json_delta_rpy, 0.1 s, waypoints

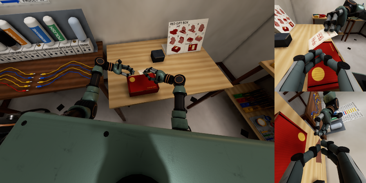R 546 0 211, 39 88 -27, 35 12 93, 0, tips 0 -5 145, 12 7 146, -12 7 146. L 565 101 179, 13 -91 -40, -99 -14 0, 0, tips 0 6 145, 12 -3 146, -12 -3 146. Base. Camera 114 10 738, 46 5 -89, 12 -99 0

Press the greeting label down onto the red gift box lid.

{"right": {"position": {"x": 0.9, "y": -0.2, "z": -0.6}, "rotation": {"roll": 0.2, "pitch": 0.0, "yaw": -0.3}, "thumb": {"thumb_x": 0.0, "thumb_y": 9.1, "thumb_z": -4.1}, "index": {"index_x": 0.0, "index_y": -9.9, "index_z": -4.5}, "middle": {"middle_x": 0.0, "middle_y": -9.1, "middle_z": -4.2}}, "left": {"position": {"x": 1.0, "y": -0.2, "z": -0.4}, "rotation": {"roll": 0.2, "pitch": 0.1, "yaw": 0.0}, "thumb": {"thumb_x": 0.0, "thumb_y": -1.9, "thumb_z": -0.8}, "index": {"index_x": 0.0, "index_y": 2.3, "index_z": -1.1}, "middle": {"middle_x": 0.0, "middle_y": 2.3, "middle_z": -1.1}}, "base": {"forward": -11.1, "left": 20.6, "turn_left": -3.1}}
